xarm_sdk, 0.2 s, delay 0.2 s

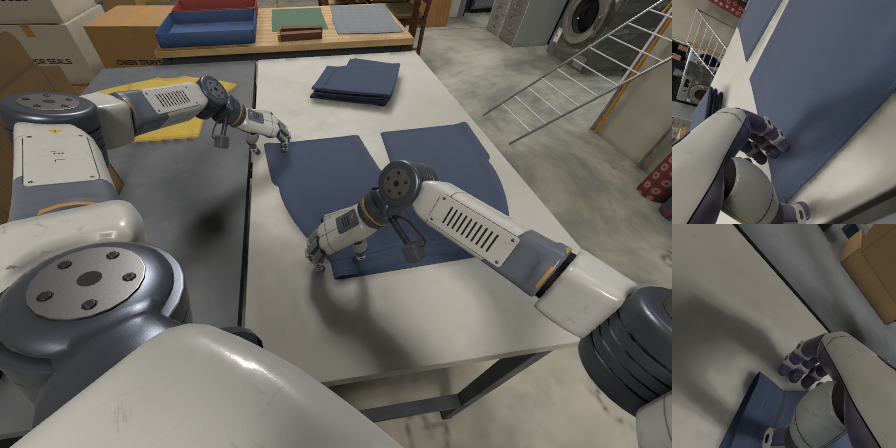R 371 275 16, 8 11 -99, -79 61 0, 55, tips 15 12 124, 21 81 126, 4 82 125, -12 83 122, -27 81 111. L 530 666 16, 24 24 -94, -79 61 -5, 55, tips 15 -11 124, 21 -82 125, 4 -82 125, -12 -82 122, -27 -81 111. Base. Head 41 49. Camera 109 51 520, 50 44 -75, 66 -75 0
right.set_servo_cartesian([370.9, 275.1, 16.0, 179.9, 8.0, -127.7])
right.set_gripper_position(485)
right.move_thumb(14.5, 11.7, 124.3)
right.move_index(21.0, 81.3, 125.5)
right.move_middle(4.1, 81.8, 125.4)
right.move_ring(-12.4, 82.7, 121.7)
right.move_little(-26.7, 81.2, 111.2)
left.set_servo_cartesian([530.4, 665.8, 16.4, -177.2, 20.0, -126.8])
left.set_gripper_position(490)
left.move_thumb(14.9, -11.3, 124.3)
left.move_index(21.0, -81.7, 125.5)
left.move_middle(4.1, -81.7, 125.4)
left.move_ring(-12.4, -82.3, 121.6)
left.move_little(-26.7, -81.3, 111.2)
base.move(0.0, 0.0, 0.0)
head.move(41.3, 48.7)

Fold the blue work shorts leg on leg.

right.set_servo_cartesian([370.3, 274.8, 13.0, 180.0, 8.0, -127.7])
right.set_gripper_position(471)
right.move_thumb(15.5, 14.0, 124.2)
right.move_index(20.9, 79.1, 125.5)
right.move_middle(4.0, 79.3, 125.4)
right.move_ring(-12.4, 80.1, 121.7)
right.move_little(-27.7, 85.5, 109.7)
left.set_servo_cartesian([529.8, 666.5, 13.4, -177.1, 20.1, -126.7])
left.set_gripper_position(470)
left.move_thumb(15.3, -14.5, 124.3)
left.move_index(20.9, -79.5, 125.5)
left.move_middle(4.1, -79.2, 125.4)
left.move_ring(-12.4, -79.7, 121.6)
left.move_little(-27.7, -85.5, 109.2)
